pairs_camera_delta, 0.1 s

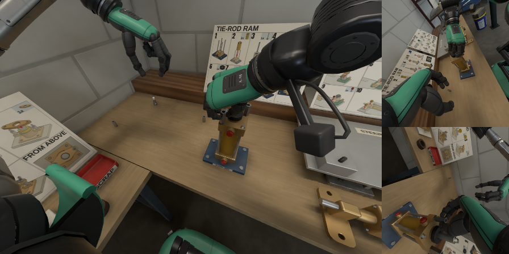R 83 -34 322, 23 24 94, -97 -5 25, 9, tips 16 36 124, 24 60 126, 6 60 125, -10 40 66, -21 39 59. L -109 -156 355, 8 70 71, -100 1 9, 40, tips 15 -20 125, 23 -74 125, 6 -75 126, -10 -41 66, -22 -39 60. Base. Head 24 36. Camera 1256, -7 -70 -71

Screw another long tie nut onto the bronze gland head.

R: position x=-2 y=+0 z=+0 rotation rx=+0.8 ry=+13.1 rz=+13.1 grip=-9 thumb thumb_x=+2 thumb_y=+23 thumb_z=-10 index index_x=-2 index_y=-13 index_z=-5 middle middle_x=-1 middle_y=-14 middle_z=-5 ring ring_x=+0 ring_y=+0 ring_z=-3 little little_x=+0 little_y=+0 little_z=-3 | L: position x=+0 y=+0 z=+1 grip=+1 thumb thumb_x=+0 thumb_y=+0 thumb_z=+0 index index_x=+0 index_y=+0 index_z=+1 ring ring_x=+0 ring_y=+0 ring_z=+0 little little_x=+0 little_y=-1 little_z=+0 | base forward=+0 left=+0 turn_left=+0.0
